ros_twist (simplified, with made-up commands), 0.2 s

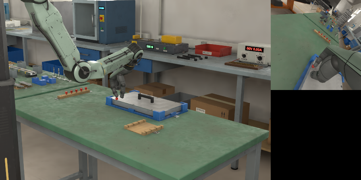R 565 158 70, 3 -10 -99, -20 97 -11, 8, tips 20 35 149, 21 73 149, 8 52 90, -13 48 80. Base. Camera -479 -1552 624, 54 80 -26, 83 -56 0

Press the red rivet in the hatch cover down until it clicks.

twist: {linear: {x: 0.000, y: 0.000, z: 0.000}, angular: {x: 0.00, y: 0.00, z: 0.00}}
gripper: {position: 0.015}
thumb: {thumb_x: 0.000, thumb_y: 0.000, thumb_z: 0.000}
index: {index_x: 0.000, index_y: 0.011, index_z: 0.000}
middle: {middle_x: 0.000, middle_y: 0.000, middle_z: 0.000}
ring: {ring_x: 0.000, ring_y: 0.000, ring_z: 0.000}
cmd_vel: {linear: {x: 0.000, y: 0.000}, angular: {z: 0.00}}
